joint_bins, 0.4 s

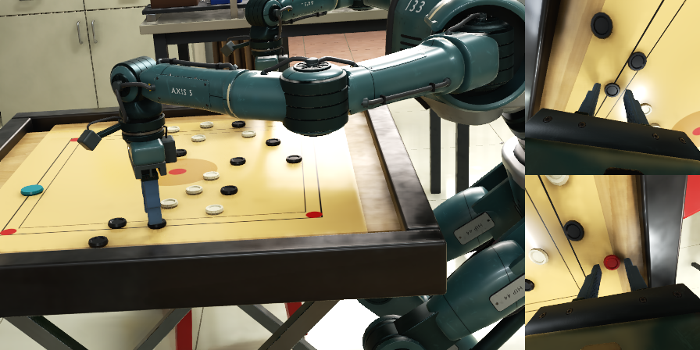R joints 88 73 -89 119 -91 89 -134, 381 -318 22, 0 0 -100, -1 -100 0, 42. L joints 89 39 -88 74 89 -91 50, 559 251 28, 0 0 -100, 25 -97 0, 42. Torso joints 162. Base. Camera 330 1510 527, 4 -94 -34, -100 -2 -7

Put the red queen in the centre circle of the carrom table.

125 127 127 127 126 126 128 83 128 128 128 128 128 128 128 97 128 128 128 128
